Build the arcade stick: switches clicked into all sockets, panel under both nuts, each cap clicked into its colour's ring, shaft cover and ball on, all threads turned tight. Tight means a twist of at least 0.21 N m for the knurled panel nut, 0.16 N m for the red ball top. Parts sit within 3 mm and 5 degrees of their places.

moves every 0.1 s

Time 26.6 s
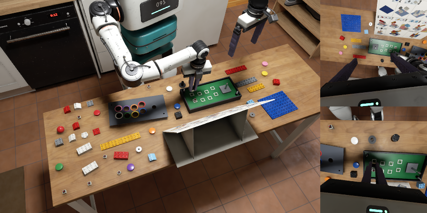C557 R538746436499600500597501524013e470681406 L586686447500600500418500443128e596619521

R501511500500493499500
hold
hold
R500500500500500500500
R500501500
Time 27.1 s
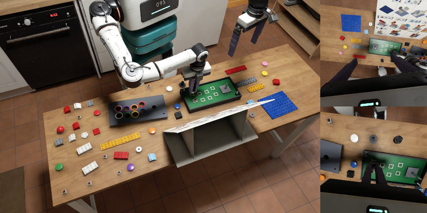C557 R538748436500600500595500531013e470682406 L586686447500600500418500443128e596619521

R499506501
R499510501
R500511501
R500509500
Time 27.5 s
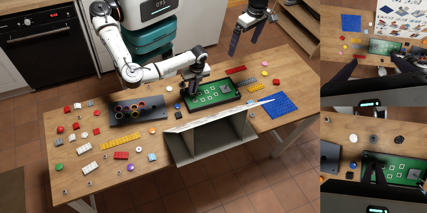C557 R538752437500600500595500531013e470684407 L586686447500600500418500443128e596619521

R500507500
R500506500
hold
hold
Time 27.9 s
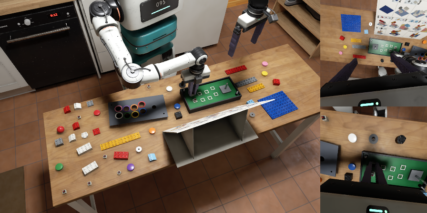C557 R538754437500600500595500531013e469685407 L586686447500600500418500443128e596619521

hold
R500504500
R500507500
R500509500
R500511500
hold
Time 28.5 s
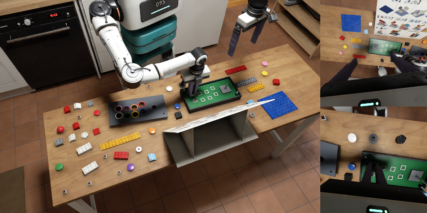C557 R538755437500600500595500531013e469685407 L586685447500600500418500443128e596619521

hold
R499506500
R500503500
R500500500
R500498500
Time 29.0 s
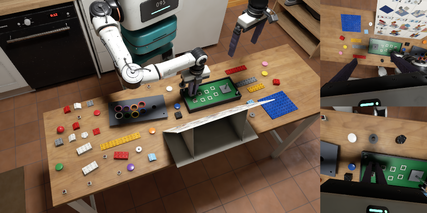C557 R538755437500600500595500531013e469685407 L586686447500600500418500443128e596619521

hold
hold
R500498500500499500510
R500498500500499500507
hold
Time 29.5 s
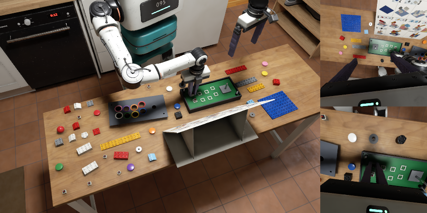C557 R538754437500600500595500531023e469685407 L586685447500600500418500443128e596619521

hold
R499493499 L500499500500495500500
R497480498 L500496500500487500500
R490473492500501500503 L500495500500480500500
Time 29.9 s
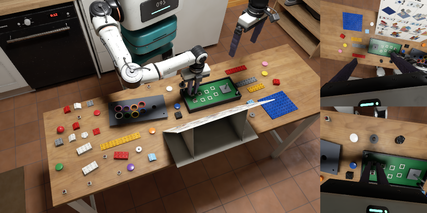C557 R538750436500600500595500531020e469683406 L586685447500600500424500435128e596619521

R478476483500502500500 L500499500500475500500
R466483474500503500500 L500503500500475500500
R457493466500504501500 L500504500500478500500e497495500
R454499463500505501500 L500503500500484500500
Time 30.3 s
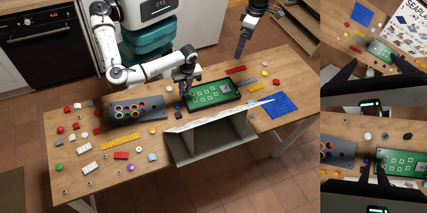C557 R524742425500600500596500527023e454678399 L586685447500600500452500412128e595617521

R453503462500505500500
R452504462500505500500 L500500500500499500500
R452504463501506501500
R452504463501506501500
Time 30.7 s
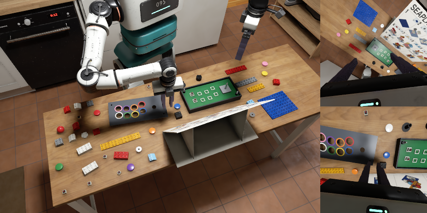C557 R503743408501600500598499519023e428677396 L586686447500600500458500409128e594616521

R453504462500506501500
R453504462499505501500
R452504462499505501500
R452504462500506500500
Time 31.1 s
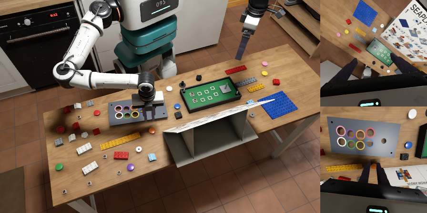C557 R482745391500600500599500511023e407674400 L586686447500600500458500409128e594616521

R453503462500506500500
R453503462500506501500
R453504462500506501500
R453504462499505500500
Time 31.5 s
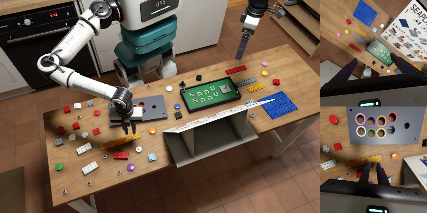C557 R461747374500600501600500501023e393670407 L586686447500600500458500409128e594616521

R452504462499505500500
R453505464500505501500
R457508466500505501500
R467511472499504500500
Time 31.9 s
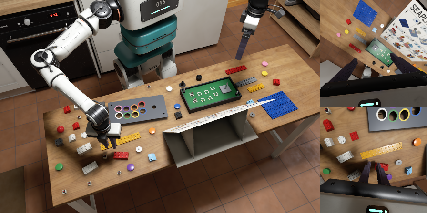C557 R442749360500600501600500495023e388669410 L586685447500600500458500409128e594616521

R478514482
R488512491
hold
hold
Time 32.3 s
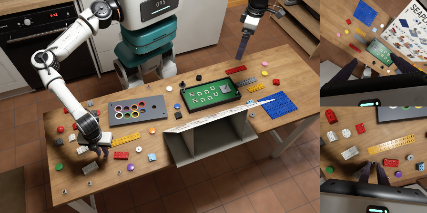C557 R434754353501600500600499492023e388670410 L586686447500600500458500409128e594616521

R500500500
hold
R500504500
R501510500500501500500
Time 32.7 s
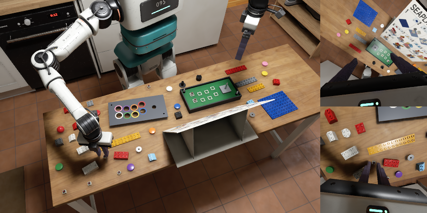C557 R434754353500600500600500492023e388670410 L586685447500600500458500409128e594616521

R501514500
R501514500
R500512500
R500508500
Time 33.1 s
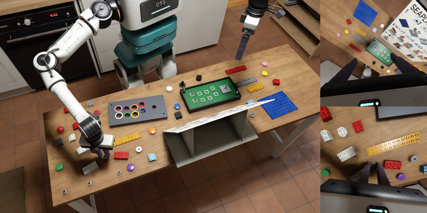C557 R434760353500600500600500491023e389672410 L586686447500600500458500409128e594616521

R500504500
R500502500
hold
hold
R500500500500500500477
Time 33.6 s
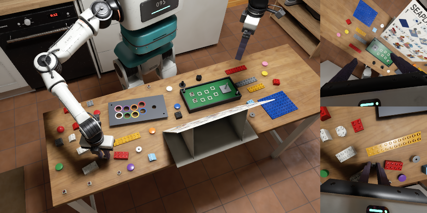C557 R434762353500600500600500491023e389672410 L586686447500600500458500409128e594616521

hold
hold
hold
hold
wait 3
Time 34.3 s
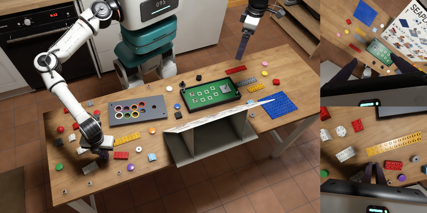C557 R434762353500600500600500491013e389672410 L586686447500600500458500409128e594616521

R500486500
R502472501
R512471508
R525479516500499500500
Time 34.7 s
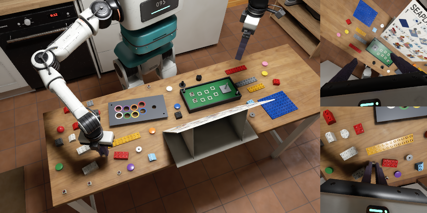C557 R436753355500600500600499491013e388670410 L586685447500600500458500409128e594616521

R537487523500498500500
R546493528501497500500e514501490
R550496531501495500500
R550497531501495500500
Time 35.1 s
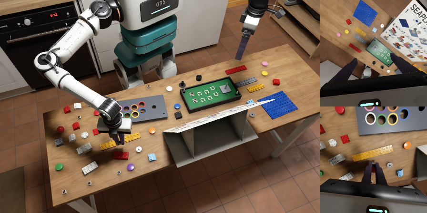C557 R455748366500600500600500496013e393670407 L586686447500600500458500409128e594616521

R549498531500495500500
R550498531500495500500
R550498531500495500500
R550498531501494499500
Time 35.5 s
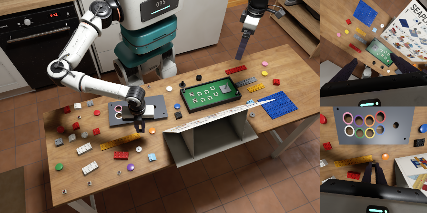C557 R477747380499600499600501504013e406674401 L586686447500600500458500409128e594616521

R549498531501494499500e538505488
R549498531500495500500
R550497531500495500500
R550497531500495499500
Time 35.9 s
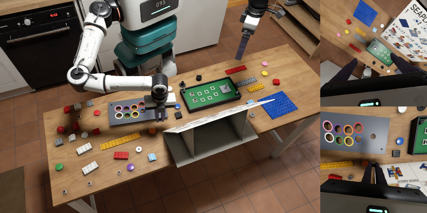C557 R499746394499600500599501512013e425677396 L586686447500600500458500409128e594617521

R549498531500494499500
R550498531500494499500
R550498531500495499500
R549498531500495500500
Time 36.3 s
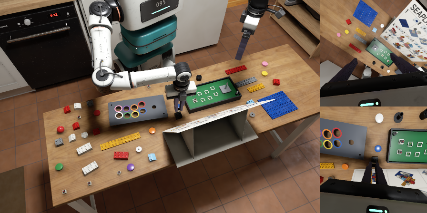C557 R521745408500600500598500521013e447679397 L586685447500600500458500409128e594617521

R549498531500495500500
R549499531500495499500
R546501529500495499500
R541504526500496499500
